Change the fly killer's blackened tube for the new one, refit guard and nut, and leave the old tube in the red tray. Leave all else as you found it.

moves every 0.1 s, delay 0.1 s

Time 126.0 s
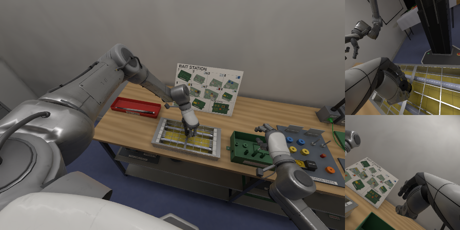C549 R599642340507571570507429571025t515530634i526571636m507571636r489544571e622629204 L525674367501600500455500589023t515471634i525431635m506433635r489453560e460568358 E524549

L497501498500554501500t498484496e547517486
L497501499500555501500t498484496
L497502499500555501500t498484496e540508485
L497501500501554501500t498483496
L497501500501554501500t498483495m500505498e526495491
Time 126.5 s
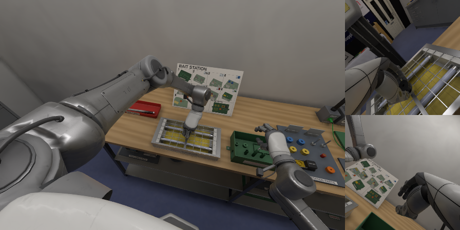C549 R599642340507571570507429570025t515530634i526571636m507571636r489544571e622629205 L524674366501600499552500585023t515472634i525431635m506433635r489453560e483573352 E524549

L497501500501555501500t498483495
L498502501500554500500t498483495
L498502501500555500500t497483495e514482497
L498501500500552500500t497484495e508483499
L499501500500533500500t497484496
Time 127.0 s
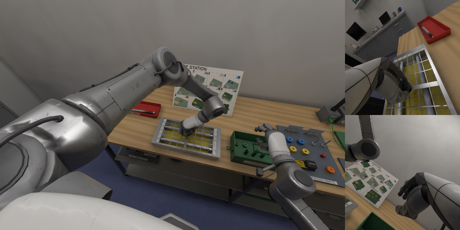C549 R599642341507571570507429570025t515530634i526571636m507571636r489544571e622629205 L524674367500600500600500502023t515472634i525431635m506433635r489453560e492564351 E524549

Lt497483496
Lt497483496
Lt497483496
L499499500t497483495
Lt497484495
Lt497484495
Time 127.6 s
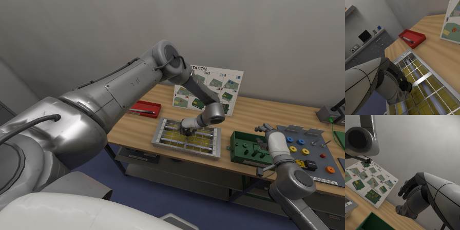C549 R599642341507571570507429571025t515530634i526571636m507571636r489544571e622629205 L524674366500600499597500474023t515472634i526431635m506433635r489453560e493561350 E524549

Lt497484495
L499499499t497484496
Lt497484496
Lt496484496
Lt496484495
Lt496484496i499509498
Lt498493498i500504499m500502499
Lt500501500i499500500m500499500
Li499500500
Lt500501500i500499500
Li500499500m500499500
Lt500501500i500498500m500498500
Lt499504500i500496500m500495500
hold
Lt500502500m500496500r500501502
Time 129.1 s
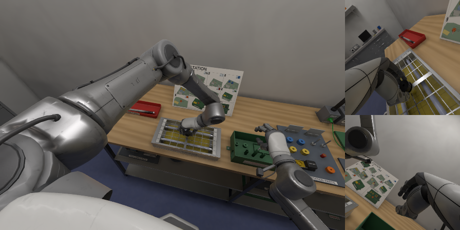C549 R599642340507571570507429571025t515530634i526571636m507571636r489544571e622629205 L524674366500600499597500474030t514474634i526427635m506430635r489453560e493560350 E524549

Lt500499500i500498500m500496500r500502506
L499500500500486500500r500503507
L499501500501465500500r500502507
L499502500501451500500r500501505
L499501500500446500500m501500500
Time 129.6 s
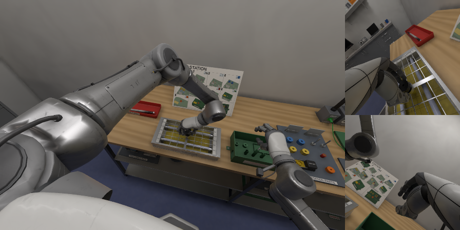C549 R599642340507571570507429570025t515530634i526571636m507571636r489544571e622629205 L524674367500600500600500498035t514475634i526424635m506424635r489456567e492564350 E524549

L499500499499446500500r500500502
L498499499500446500500
L498499500500446500500
L498499499500446500500
L498499499500446499500
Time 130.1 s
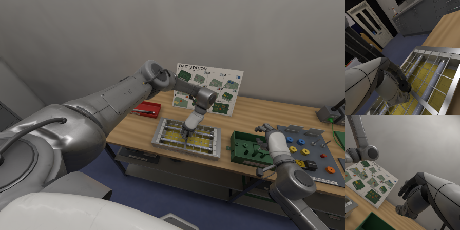C549 R599642340507571570507429571025t515530634i526571636m507571636r489544571e622629204 L524674366499600500556500583035t514475634i526424635m507424635r489456571e481578351 E524549

L498499500500447499500e454503509
L498499500500446499500
L499499499500446500500
L499498499500446499500
L499499498501446499500
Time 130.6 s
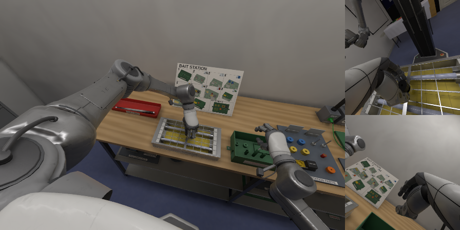C549 R599642340507571570507429571025t515530634i526571636m507571636r489544571e622629204 L524674366499600500460500592035t514475634i526424635m507424635r489456571e456579356 E524549

L499498499501445499500
L499498499501446499500
L499498498500446499500
L501499497500446499500
L502498497501446499500e527457510
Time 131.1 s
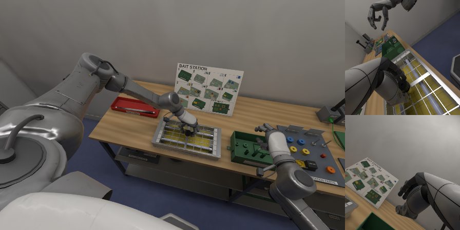C549 R600642340507571570507429571025t515530634i526571636m507571636r489544571e623629205 L524674367499600499401499515035t514475634i526424635m507424635r489456571e435572356 E524549

L502497497501446499500e541462509
L500497500501445500500e530486504
L498499500501446501500e514514500
L496501498501446502500e506533497
L496501497501446503500
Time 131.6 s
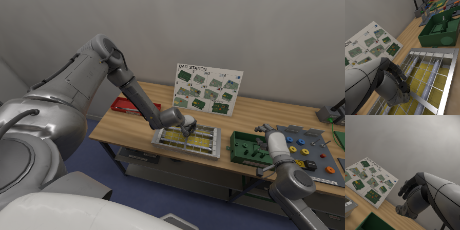C549 R599642341507571570507429570025t515530634i526571636m507571636r489544571e622629205 L525674367502600499435500424036t514476634i526424635m507424635r489456571e446561359 E524549

L497500497501446503500
L500499497501447502500e535525495
L500499497501461502500
L500498497501482502500
hold
